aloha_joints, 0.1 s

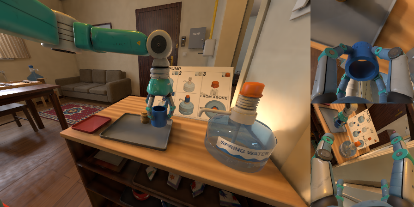R joints 20 107 52 139 -53 60 -61, 252 -195 523, 63 60 -50, 73 -68 10, 126, tips 0 -73 123, 72 0 123, 0 72 123, -72 0 123. L joints 71 59 -71 110 -96 84 61, 433 235 117, 0 0 -100, 100 -7 0, 54, tips 0 33 123, 33 0 123, 0 -34 123, -34 0 123. Torso joints 400. Head 35 22. Camera 153 54 290, 76 54 -37, 58 -82 0
[1.231, 1.037, -1.232, 1.919, -1.676, 1.465, 1.064, 0.42, 0.000, 0.033, 0.123, 0.033, 0.000, 0.123, 0.000, -0.034, 0.123, -0.034, 0.000, 0.123, 0.352, 1.876, 0.913, 2.421, -0.929, 1.052, -1.062, 1.00, 0.000, -0.073, 0.123, 0.072, 0.000, 0.123, 0.000, 0.072, 0.123, -0.072, 0.000, 0.123, 0.400, 0.616, 0.381]

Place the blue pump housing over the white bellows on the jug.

[1.322, 1.003, -1.180, 1.889, -1.588, 1.562, 1.371, 0.31, 0.000, 0.020, 0.119, 0.013, 0.000, 0.116, 0.000, -0.014, 0.116, -0.014, 0.000, 0.116, 0.352, 1.875, 0.913, 2.421, -0.929, 1.053, -1.062, 1.00, 0.000, -0.073, 0.123, 0.072, 0.000, 0.123, 0.000, 0.072, 0.123, -0.072, 0.000, 0.123, 0.400, 0.616, 0.381]
